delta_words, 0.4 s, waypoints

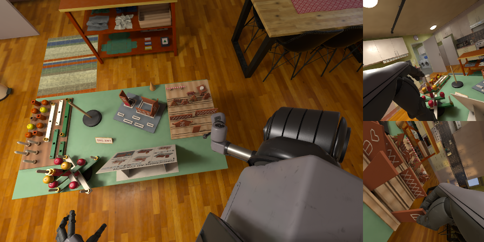R 225 871 319, 40 91 5, -17 2 99, 4, tips 15 35 125, 21 54 126, 5 54 126, -11 40 67, -27 38 59. L -324 607 -136, -28 82 50, 79 49 -37, 96, tips 15 12 123, 26 -105 124, 5 -106 125, -16 -106 122, -40 -102 103. Base. Head -59 69. Camera 1001, 0 93 36, 100 0 0

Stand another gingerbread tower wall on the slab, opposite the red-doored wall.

R up 22 away 1 close 4t502518492i499490496m500493495r500500497l500500497 L right 0 B500500500 E500500
